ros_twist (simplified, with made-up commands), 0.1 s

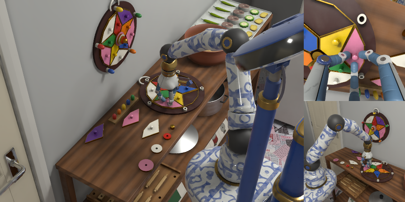R 488 -115 878, -1 0 -100, 9 100 0, 22, tips 0 -19 147, 17 10 146, -16 9 146. Base. Camera -392 997 2179, 48 -55 -68, -75 -66 0

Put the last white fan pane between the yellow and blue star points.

twist: {linear: {x: -0.002, y: 0.011, z: 0.069}, angular: {x: 0.00, y: 0.00, z: 0.04}}
gripper: {position: 0.022}
thumb: {thumb_x: 0.000, thumb_y: 0.000, thumb_z: 0.000}
index: {index_x: 0.000, index_y: 0.000, index_z: 0.000}
middle: {middle_x: 0.000, middle_y: 0.000, middle_z: 0.000}
cmd_vel: {linear: {x: 0.000, y: 0.000}, angular: {z: 0.00}}
